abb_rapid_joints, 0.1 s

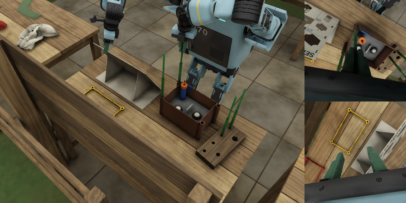R joints 124 56 -105 105 -96 91 -87, 495 -350 395, 21 -23 -95, -71 -70 1, 53. L joints 141 0 -105 117 121 -63 -62, 246 -53 380, 1 1 -100, -23 97 1, 8. Torso joints 496. Base. Camera 1146 498 1195, -50 -42 -76, -64 77 0
T_ROB_R: MoveAbsJ [123.9,55.7,-104.7,105.0,-96.0,91.4,-87.1], vmax, fine, tool0;
T_ROB_R: g_MoveTo 52.6;
T_ROB_L: MoveAbsJ [141.1,-0.4,-105.0,117.2,120.8,-62.8,-62.2], vmax, fine, tool0;
T_ROB_L: g_MoveTo 7.9;
Set_torso [495.8];
Set_base [0.0,0.0,0.0];

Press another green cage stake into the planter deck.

T_ROB_R: MoveAbsJ [123.8,55.7,-104.7,105.0,-96.0,91.4,-87.1], vmax, fine, tool0;
T_ROB_L: g_MoveTo 0.0;
Set_base [0.0,0.2,0.0];
